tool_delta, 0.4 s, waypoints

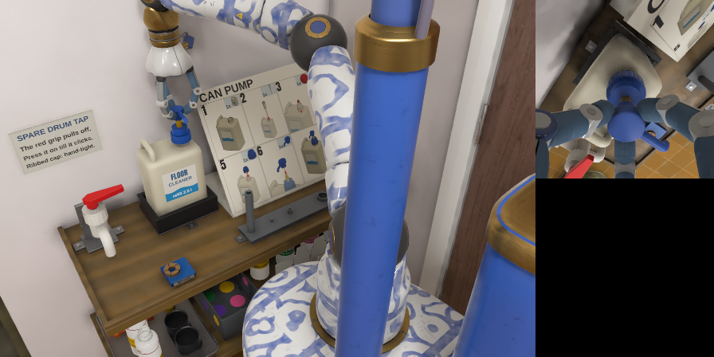R -213 517 965, 0 100 1, 65 1 -76, 22, tips 0 -18 145, 17 10 146, -17 10 146. Base. Camera 781, -2 59 81, 100 3 0

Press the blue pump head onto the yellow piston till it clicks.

R501500514499500500497t500527484i463480471m536479472
